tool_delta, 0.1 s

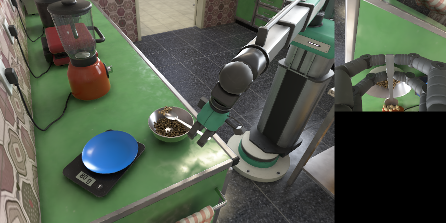R 104 513 485, -21 96 17, -64 0 -77, 9, tips 18 -13 129, 18 12 129, -18 12 136, -18 -12 136. Camera 598, 0 65 76, 100 0 0

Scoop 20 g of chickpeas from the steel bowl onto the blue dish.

R502516497499496498491t500504497i500493496m500490495r500511495
